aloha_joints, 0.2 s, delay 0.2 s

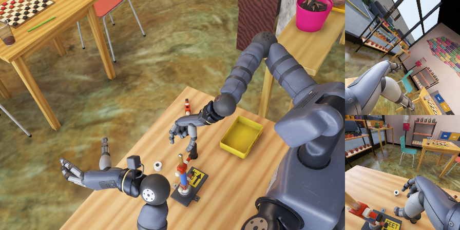R joints 103 36 -95 130 54 -66 119, 455 21 158, 3 53 -85, 100 -4 1, 32, tips 15 14 124, 16 79 125, 6 44 74, -10 40 66, -21 39 59. L joints 52 47 -11 132 20 -88 127, 556 298 401, 90 -44 -4, -44 -90 2, 96, tips 15 12 123, 21 -106 124, 4 -106 125, -13 -107 122, -28 -104 102. Torso joints 514. Camera 53 530 1082, 41 -50 -76, -84 -54 -10
[0.907, 0.816, -0.196, 2.297, 0.344, -1.541, 2.210, 1.00, 0.015, 0.012, 0.123, 0.021, -0.106, 0.124, 0.004, -0.106, 0.125, -0.013, -0.107, 0.122, -0.028, -0.104, 0.102, 1.792, 0.621, -1.650, 2.270, 0.943, -1.150, 2.075, 0.34, 0.015, 0.014, 0.124, 0.016, 0.079, 0.125, 0.006, 0.044, 0.074, -0.010, 0.040, 0.066, -0.021, 0.039, 0.059, 0.514]

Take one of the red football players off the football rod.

[0.904, 0.816, -0.196, 2.297, 0.343, -1.540, 2.211, 1.00, 0.015, 0.012, 0.123, 0.021, -0.106, 0.124, 0.004, -0.106, 0.125, -0.013, -0.107, 0.122, -0.028, -0.104, 0.102, 1.917, 0.542, -1.537, 2.374, 1.097, -1.277, 2.232, 0.34, 0.015, 0.014, 0.124, 0.016, 0.079, 0.125, 0.007, 0.044, 0.074, -0.010, 0.041, 0.066, -0.021, 0.039, 0.059, 0.515]
